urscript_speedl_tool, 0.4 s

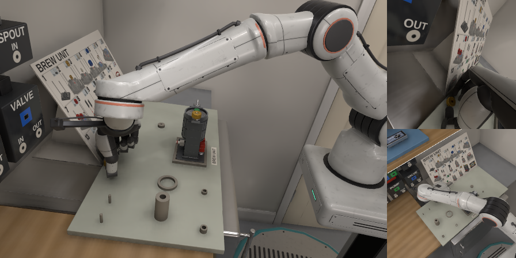R -165 476 573, 1 100 0, -30 0 95, 18, tips 24 39 155, 24 94 156, 9 62 106, -14 57 94, -31 56 84. Base. Camera 1342, 6 51 86, 99 -12 0

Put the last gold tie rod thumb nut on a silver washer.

speedl(in_tool([0.000, 0.000, 0.000, 0.00, 0.00, 0.00]), a=5)
rq_move(236)
set_thumb([0.000, 0.005, 0.000])
set_index([0.001, -0.013, 0.001])
set_middle([0.000, 0.000, 0.000])
set_ring([0.000, 0.000, 0.000])
set_little([0.000, 0.000, 0.000])
set_base([0.000, 0.000, 0.000])
